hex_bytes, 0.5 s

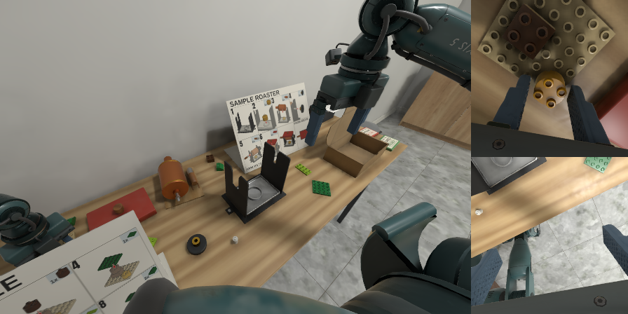R 213 216 333, 0 100 0, 93 0 37, 110. L -468 523 201, -1 100 0, 49 1 87, 42. Base. Camera 548, 0 65 76, 100 0 0

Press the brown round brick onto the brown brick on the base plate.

80080080080080080000086C76268F8008008009F3800800800
